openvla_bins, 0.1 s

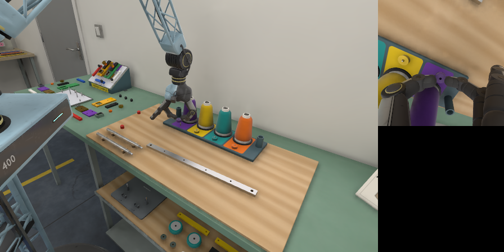R -48 -33 998, -3 85 52, -97 -16 20, 16, tips 0 -22 158, 30 116 164, 0 18 160, -30 110 168. Base. Camera 526, 2 -87 -49

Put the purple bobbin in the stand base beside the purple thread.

128 128 128 128 128 128 2 128 128 128 128 128 128 128 128 128 128 128 128 128 128 128
